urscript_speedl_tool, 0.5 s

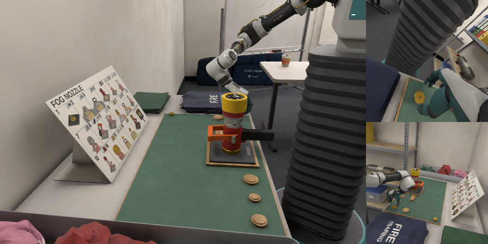R 251 432 1063, 4 100 -2, 93 -4 -38, 51, tips 15 14 124, 24 80 125, 6 79 125, -10 40 67, -22 39 59. Base. Camera 490, -1 42 91, 100 2 0

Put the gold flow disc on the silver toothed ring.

speedl(in_tool([-0.002, -0.003, 0.002, 0.00, 0.00, 0.00]), a=5)
rq_move(120)
set_thumb([0.000, 0.000, 0.000])
set_index([0.000, 0.000, 0.000])
set_middle([0.000, 0.000, 0.000])
set_ring([0.000, 0.000, 0.000])
set_little([0.000, 0.000, 0.000])
set_base([0.000, 0.000, 0.000])
